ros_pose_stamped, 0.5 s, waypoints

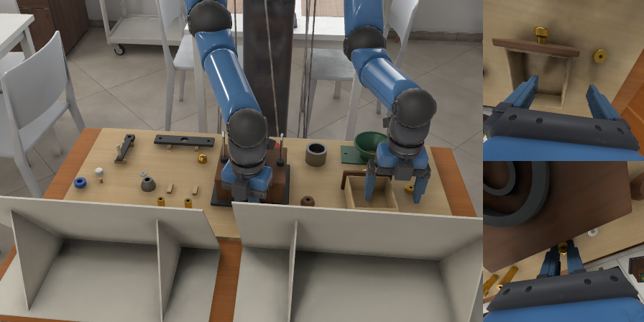R 631 -8 31, 0 0 -100, 27 96 0, 18. L 576 306 56, 0 0 -100, 0 100 0, 94. Base. Camera 1393 53 787, -78 -7 -63, -9 100 0
right_pose: {position: {x: 0.6313, y: -0.0077, z: 0.0308}, orientation: {x: -0.136, y: -0.991, z: 0.001, w: 0.001}}
right_gripper: {position: 0.0176}
left_pose: {position: {x: 0.5756, y: 0.3064, z: 0.0564}, orientation: {x: 0.000, y: -1.000, z: 0.000, w: 0.000}}
left_gripper: {position: 0.0940}
base: {forward: 0.0000, left: 0.0000, turn_left: 0.000}

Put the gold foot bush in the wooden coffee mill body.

right_pose: {position: {x: 0.6256, y: -0.0074, z: 0.1573}, orientation: {x: -0.136, y: -0.991, z: 0.001, w: 0.001}}
right_gripper: {position: 0.0000}
left_pose: {position: {x: 0.5692, y: 0.3102, z: 0.1615}, orientation: {x: 0.000, y: -1.000, z: 0.000, w: 0.000}}
base: {forward: 0.0001, left: 0.0001, turn_left: 0.000}
